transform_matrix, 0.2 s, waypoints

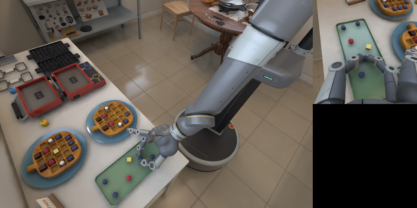R 677 -147 36, 56 -39 -73, -53 -85 4, 10, tips 0 -17 176, 30 115 165, 0 16 178, -30 113 166. Camera 823 -2 635, -51 -34 -79, -60 80 5
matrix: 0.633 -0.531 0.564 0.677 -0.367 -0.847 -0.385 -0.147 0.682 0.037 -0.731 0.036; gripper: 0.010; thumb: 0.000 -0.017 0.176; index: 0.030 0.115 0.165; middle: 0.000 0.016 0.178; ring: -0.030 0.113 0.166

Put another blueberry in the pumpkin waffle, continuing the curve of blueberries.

matrix: 0.623 -0.553 0.554 0.671 -0.384 -0.833 -0.400 -0.157 0.682 0.036 -0.730 0.063; gripper: 0.000; thumb: 0.000 -0.013 0.175; index: 0.030 0.116 0.164; middle: 0.000 0.011 0.176; ring: -0.030 0.117 0.163
